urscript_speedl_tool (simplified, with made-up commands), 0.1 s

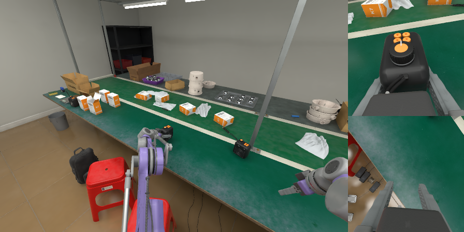R 437 526 332, 3 91 42, 96 -14 23, 46. L -60 691 893, 53 50 68, 78 4 -63, 60. Camera 769, 0 51 86, 100 0 0

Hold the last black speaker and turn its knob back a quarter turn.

right: speedl(in_tool([0.113, -0.107, 0.052, 0.12, 0.11, -0.15]), a=5)
right: rq_move(108)
left: speedl(in_tool([0.017, 0.233, -0.066, -0.41, -0.03, 0.57]), a=5)
left: rq_move(96)
